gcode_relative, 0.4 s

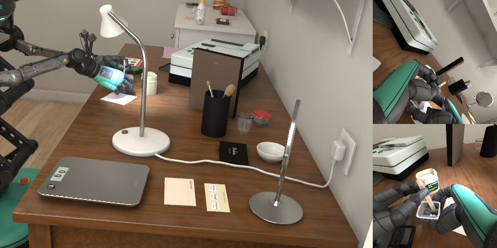R 509 46 19, 21 68 -70, 96 -28 2, 32, tips 15 21 124, 24 67 125, 7 68 125, -10 43 56, -22 42 51. L 509 59 92, 55 -84 3, -84 -55 3, 0, tips 14 -42 124, 24 -54 125, 6 -54 125, -11 -43 56, -22 -42 51. Base. Camera 737 -1382 529, 1 91 -41, 100 3 9

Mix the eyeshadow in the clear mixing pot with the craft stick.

T1 G91 G1 X0.0 Y0.0 Z0.0 A0.0 B0.0 C0.0 S17.3
T2 G91 G1 X-2.3 Y1.0 Z0.8 A1.3 B2.8 C0.0 S0.0
